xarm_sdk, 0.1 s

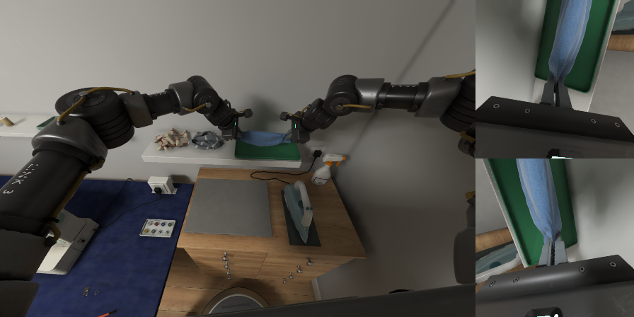R 664 -272 1226, 56 12 -82, 83 -12 55, 3. L 696 -62 1229, 47 -40 -79, -83 13 -55, 5. Base. Head -5 45. Camera 131 -7 1645, 70 -6 -71, -9 -100 0
right.set_servo_cartesian([664.2, -272.3, 1225.6, 146.1, -9.8, 88.2])
right.set_gripper_position(26)
left.set_servo_cartesian([696.3, -62.5, 1229.5, -145.1, -15.6, -109.3])
left.set_gripper_position(41)
base.move(0.0, 0.0, 0.0)
head.move(-5.0, 45.1)

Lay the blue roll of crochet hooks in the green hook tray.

right.set_servo_cartesian([695.9, -289.3, 1219.2, 144.6, -9.7, 88.5])
right.set_gripper_position(30)
left.set_servo_cartesian([728.0, -79.5, 1222.0, -143.7, -15.2, -109.7])
left.set_gripper_position(32)
